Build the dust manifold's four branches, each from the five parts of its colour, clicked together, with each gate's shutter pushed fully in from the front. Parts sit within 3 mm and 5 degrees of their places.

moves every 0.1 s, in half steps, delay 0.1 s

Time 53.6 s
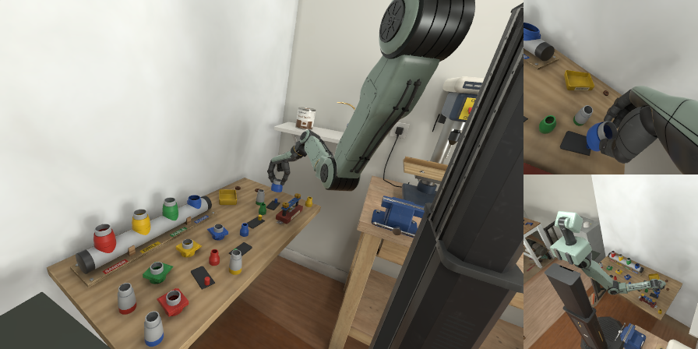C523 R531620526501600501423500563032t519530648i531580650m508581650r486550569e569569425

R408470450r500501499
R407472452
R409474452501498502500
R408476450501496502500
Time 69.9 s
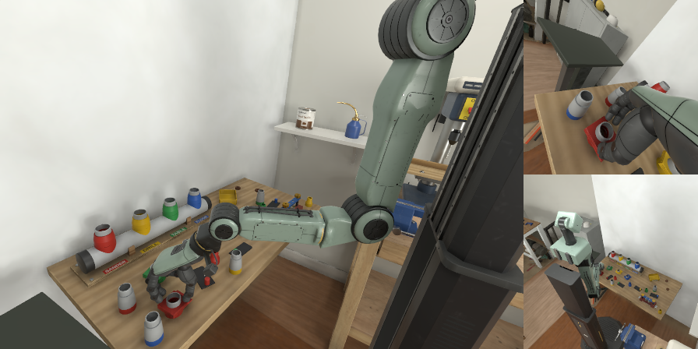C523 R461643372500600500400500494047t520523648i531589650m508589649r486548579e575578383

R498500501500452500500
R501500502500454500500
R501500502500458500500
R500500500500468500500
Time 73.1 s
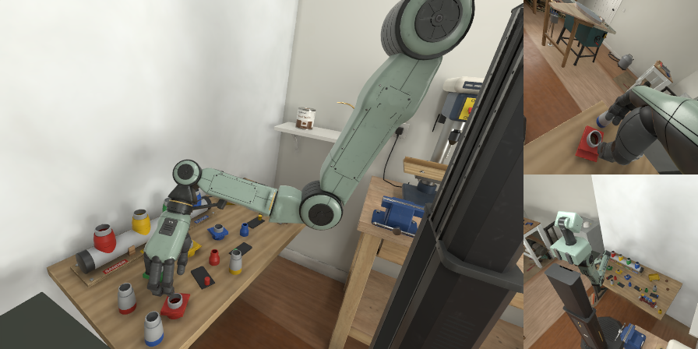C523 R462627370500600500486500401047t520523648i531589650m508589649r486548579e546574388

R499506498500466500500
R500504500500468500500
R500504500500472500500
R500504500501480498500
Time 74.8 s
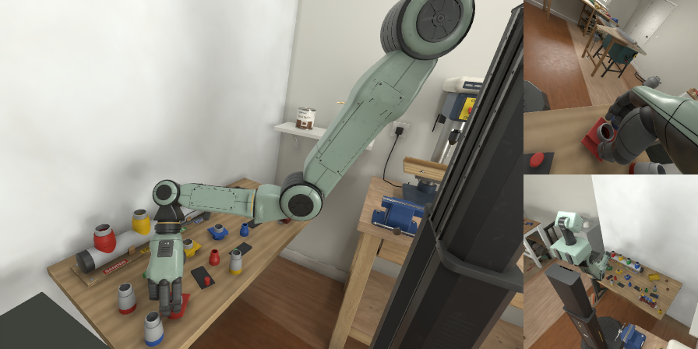C523 R462642370500600500517500401047t520523648i531589650m508589649r486548579e535570388

hold
R500504500t500501500i500498500m500499500
R500506500t500504500i500495500m500496500
R500504500i500495500
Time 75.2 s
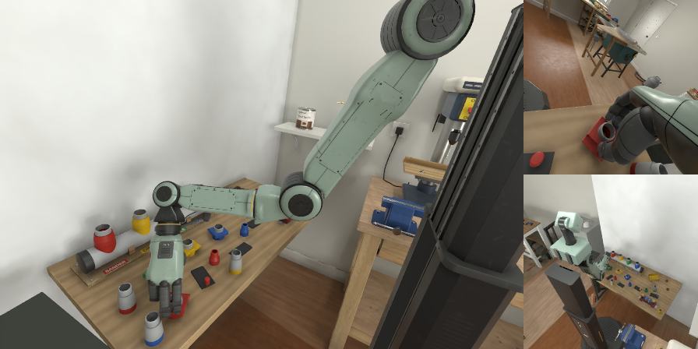C523 R462643370500600500517500402044t520524648i531587650m508588649r486548579e535570388

Rt500504500i500494500m500496500
Rt500504500i500494500m500496500
Ri500494499m500496500
Rt500499500i500494499m500496500
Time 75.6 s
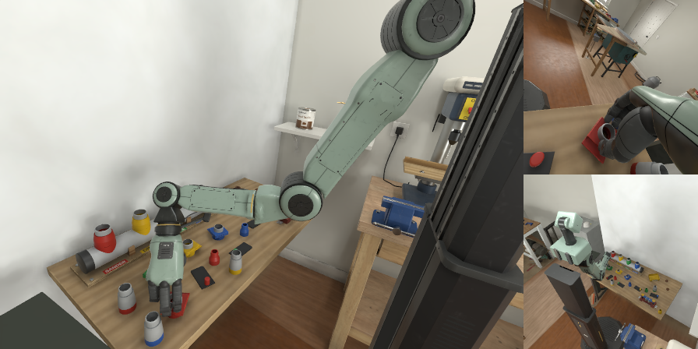C523 R462643370500600500517500401034t520528649i531580650m508582649r486548579e535570388

Rt500498500i500495500m500496500
Ri500501500m500496500
Rm500496500
Rm500496500
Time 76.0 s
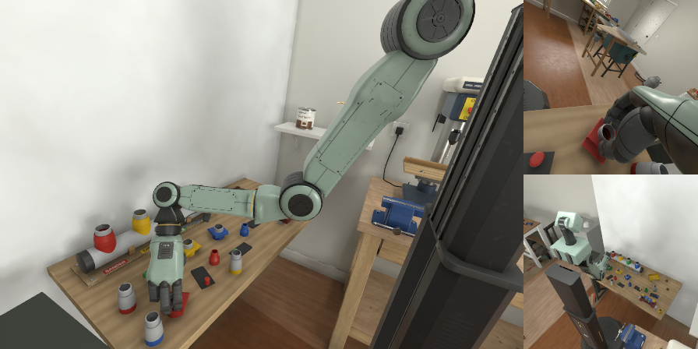C523 R462643370500600500517500401033t519526649i531579650m508577649r486548579e535570388

R500496500m500496500
R500478500500504500500t500501500m500501500
R496460501500510500500t500510499i499497500m500498499r500500499
R483450507500520500500t501515498i499494499m499495498r500500496
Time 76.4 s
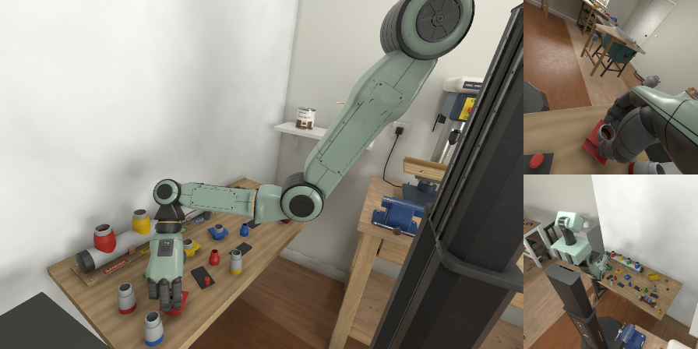C523 R461638370500600500514500401030t520529648i531579650m508576649r486548579e537571388

R468450513500532500500t501515497i499493499m499493498
R461456517500536500500t500498501i501501501m500501501r500500502
R459462517500536500500t499496502i501500501m501500502
R470474512500526500500t499498502i501497501m501498502
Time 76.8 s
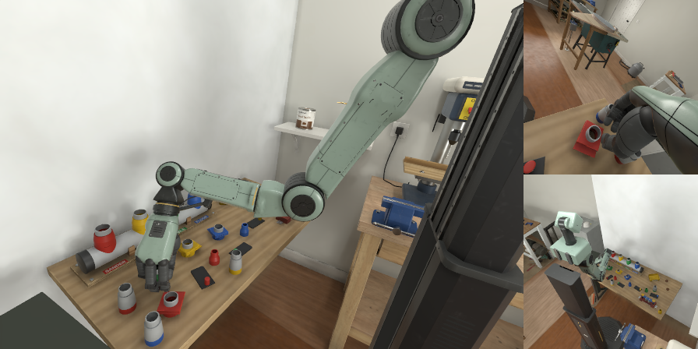C523 R454628373500600500488500401019t520536648i531576650m508573650r486548579e537571390

R487488506t500504500i500495500m500496500
Rt500506500i500494500m500494500
Rt500505500i500494500m500494500
R500500500500500500500t500504500i500494500m500495500
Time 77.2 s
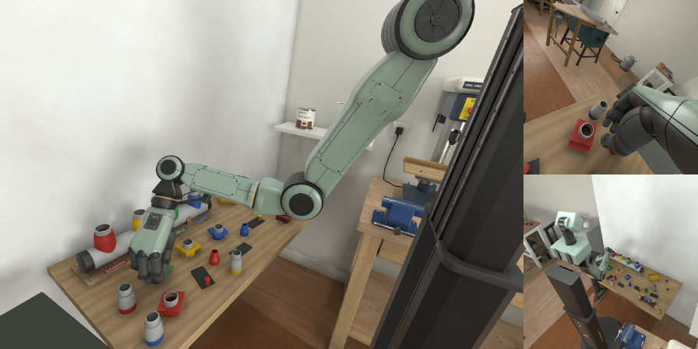C523 R452627374500600500483500401007t520541649i531569650m509566650r486549580e536571390

Rt500504500i500494500m500496500
Rt500501500i500501500m500505500
R509496496t500497500i500507500m500509500
R520492490t500493500i500512500m500512500
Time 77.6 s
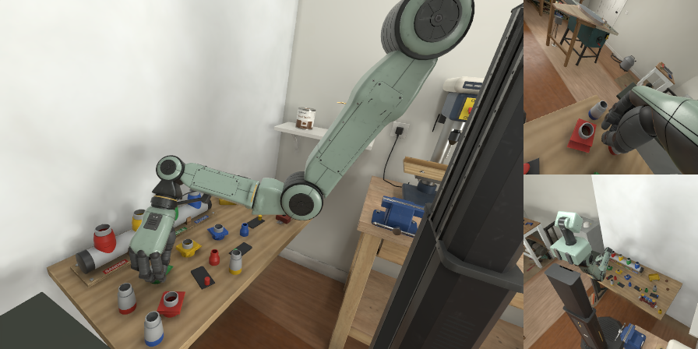C523 R453626374500600500483500401006t520543649i531567650m508568650r486549580e537571390

R530498488t500490500i500512500m500511500
R534510487500502500500t500489500i500511500m500511500
R524518489t500489500i500511500m500511500
R511520495t500489500i500510500m500510500
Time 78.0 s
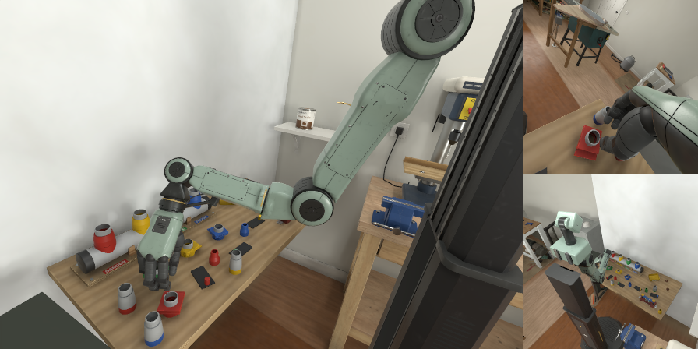C523 R459628371500600500482500402033t520530649i531582650m509583650r486549580e544573388

R502514499t500493500
hold
hold
hold
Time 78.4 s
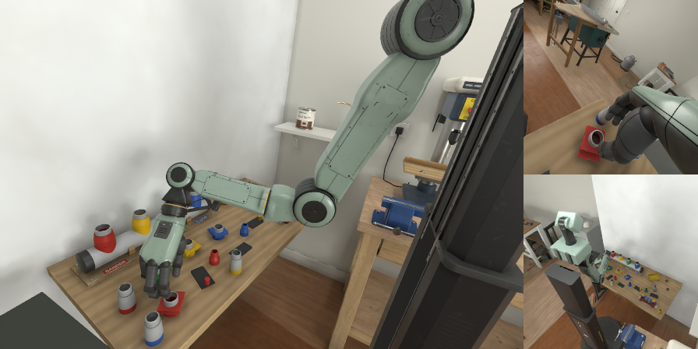C523 R459630371500600500482500402046t520524649i531589650m509589650r486549580e544574388

R501524502
R501550502
R500552500
R500540500
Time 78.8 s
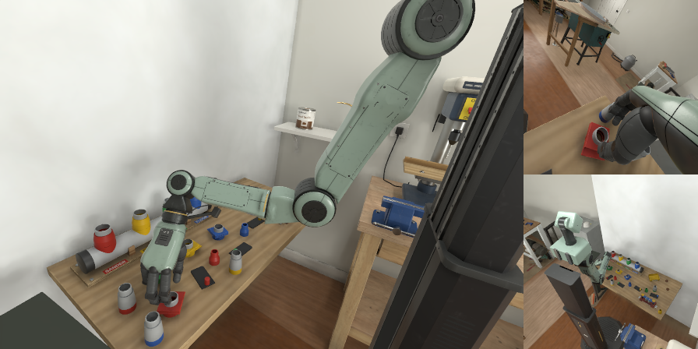C523 R459638371500600500482500402046t520523649i531589650m509589650r486549580e543573388

R500528500
R502518499
R502508499
R500504500
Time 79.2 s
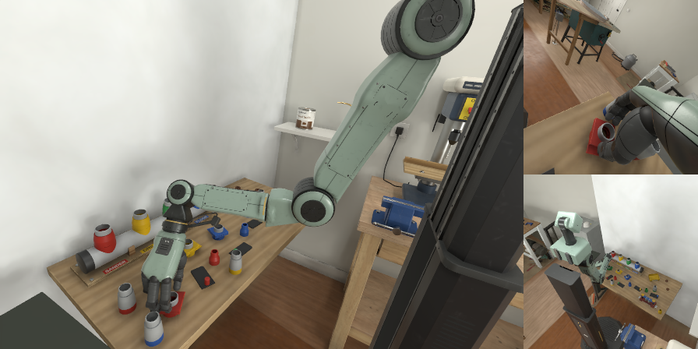C523 R459642371500600500482500402046t520523649i531589650m509589650r486549580e543573388

hold
hold
R500502500t500503500i500497500m500498500
R500506500t500506500i500494500m500495500
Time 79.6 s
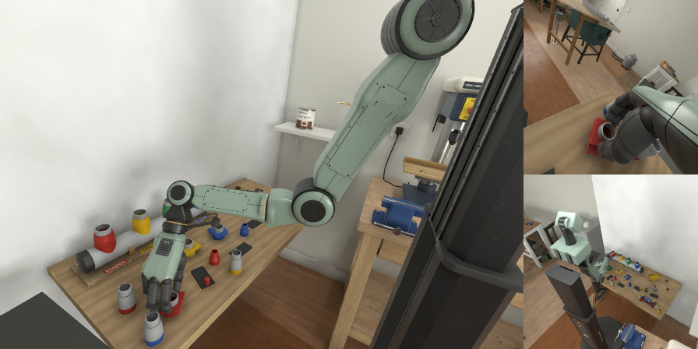C523 R459643371500600500482500402045t520524649i531588650m509588650r486549580e543573388

Ri500494500m500495500
Rt500504500i500494500m500495500
Rt500499500i500494500m500495500
Ri500494500m500495500
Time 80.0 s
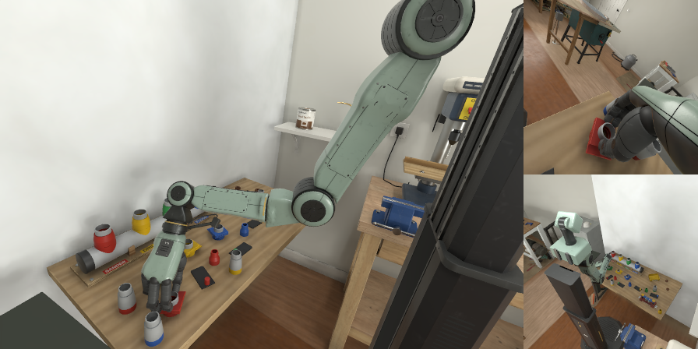C523 R459643371500600500482500402034t520528649i531581650m509583650r486549580e543573388

Ri500499499m500495500
Rm500495500
Rm500495500
Rm500495500
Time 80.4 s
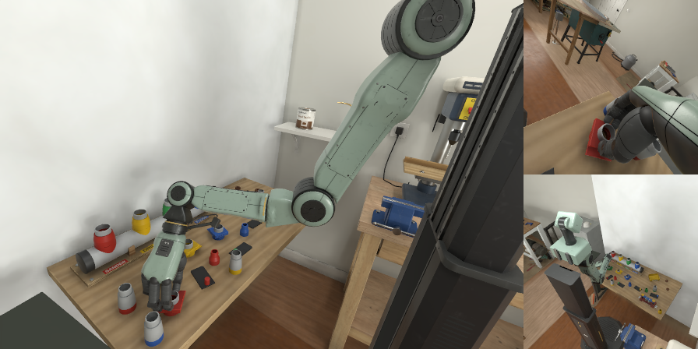C523 R459643371500600500482500402033t520526649i531579649m509577650r486549580e543573388

Ri500501500m500495500
R501498502m500495500
R501482502500504500500t500507499i499499500m499498499
R497462503500510500500t501518496i499493499m499495497r500500497
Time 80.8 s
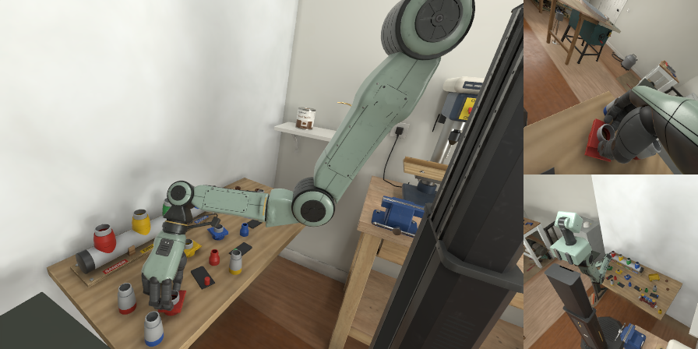C523 R459641371500600500481500402032t520526649i531580650m508574650r486549580e544574388

R483452507500522500500t501523495i499491498m499493496r500500496
R472450512500532500500t500516496i499494498
R464454514500536500500t500518496i499494498m500490496r500500497
R460460515500538500500t501521494i499493498m500489495r500500497
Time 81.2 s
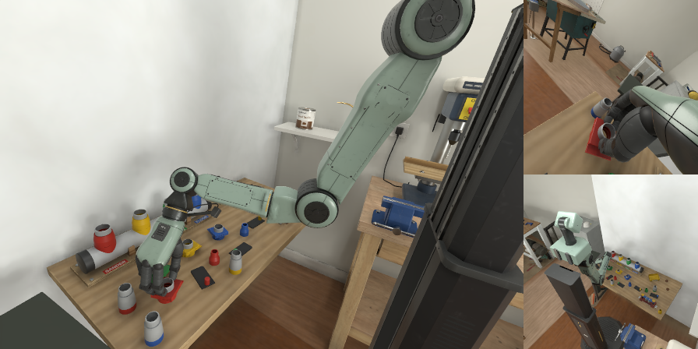C523 R454631373500600500460500408027t520530649i530577649m508575650r486549575e545574388

R459464517500538500500t501524493i499491498m500488495r500500497
R461468517500538500500t501527492i499490497m499487494r500501497
R463470516500538500500r500501497
R463470516501536502500r500501497
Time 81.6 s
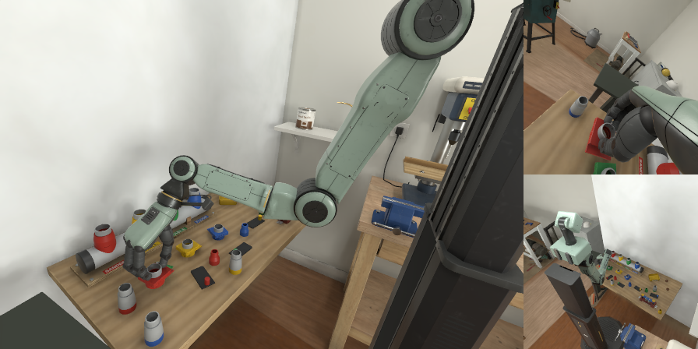C523 R445623377500600500435500424027t520530649i531577649m508575649r486549571e544574389

R463472518501536502500m500487495r500501497
R463474518500538500500
R463474518500538500500
R463474518501536502500t500527492r500501499
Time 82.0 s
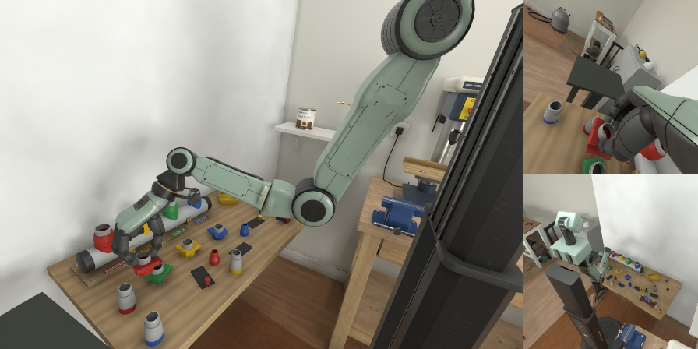C523 R436617381500600500416500446027t520530649i531577649m508575649r486550568e543573388

R463476518501536502500
R465476517500538500500
R463476518500538500500
R463478518502538501500
